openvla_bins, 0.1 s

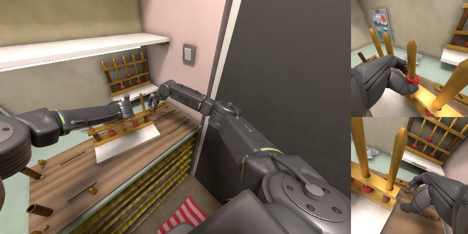R -144 -55 723, -27 81 52, -53 -57 62, 38, tips 12 14 104, 20 65 105, 5 65 105, -8 34 55, -18 32 50. L -306 -3 632, -2 18 98, 100 -2 2, 27, tips 13 -18 104, 21 -58 105, 5 -58 105, -8 -36 47, -18 -35 42. Base. Camera 592, 0 -74 -67

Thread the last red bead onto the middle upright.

128 128 128 128 128 128 121 128 128 128 128 128 128 128 128 128 128 128 128 128 128 128 128 129 129 128 128 128 39 128 128 128 128 128 128 128 128 128 128 128 128 128 128 128 128 128 128
